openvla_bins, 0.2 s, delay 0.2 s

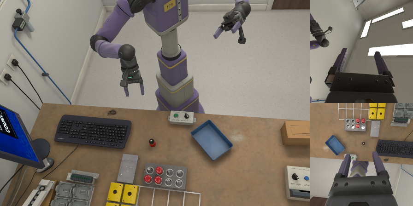R -83 -43 1104, 13 84 52, -99 9 11, 54. L 263 -265 995, -54 67 -51, 64 -7 -76, 68. Camera 1421, -14 -49 -86

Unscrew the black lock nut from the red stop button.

128 128 128 128 128 128 203 128 128 128 129 129 128 255
